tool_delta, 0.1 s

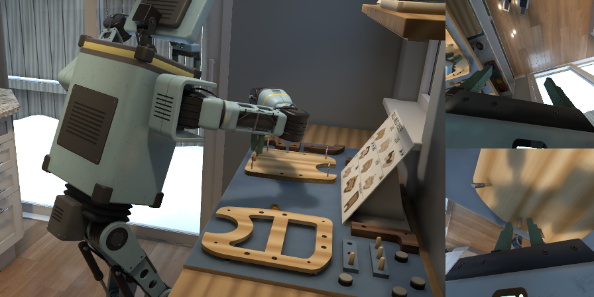R 164 578 1682, 0 100 0, 53 0 -85, 30. L -132 325 1824, 0 100 0, -73 0 68, 110. Base. Camera 638, 2 33 94, 100 -5 0

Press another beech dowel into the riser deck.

R500500499 L500500500 B500500500
